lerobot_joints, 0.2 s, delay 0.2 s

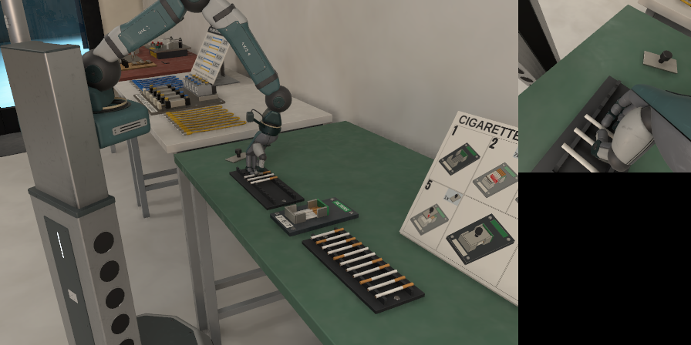R joints 49 51 101 47 -111, 300 -335 16, -46 -32 -82, 26 84 -48, 0, tips 18 36 107, 18 57 108, 7 43 74. Torso joints 744. Base. Camera -686 -1253 590, 68 62 -38, 66 -75 -6
{"j1.pos": 49.2, "j2.pos": 51.0, "j3.pos": 100.5, "j4.pos": 47.5, "j5.pos": -110.9, "grip.pos": 0, "thumb_x.pos": 17.5, "thumb_y.pos": 35.7, "thumb_z.pos": 106.9, "index_x.pos": 18.4, "index_y.pos": 57.3, "index_z.pos": 108.1, "middle_x.pos": 6.7, "middle_y.pos": 43.3, "middle_z.pos": 73.6, "t1.pos": 743.5, "forward.pos": 0.0, "left.pos": 0.0, "turn_left.pos": 0.0}

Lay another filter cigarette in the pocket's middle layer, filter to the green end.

{"j1.pos": 49.0, "j2.pos": 51.1, "j3.pos": 100.6, "j4.pos": 47.3, "j5.pos": -110.7, "grip.pos": 0, "thumb_x.pos": 17.6, "thumb_y.pos": 38.5, "thumb_z.pos": 106.9, "index_x.pos": 18.6, "index_y.pos": 56.2, "index_z.pos": 108.1, "middle_x.pos": 6.6, "middle_y.pos": 43.5, "middle_z.pos": 73.3, "t1.pos": 743.5, "forward.pos": 0.0, "left.pos": 0.0, "turn_left.pos": 0.0}
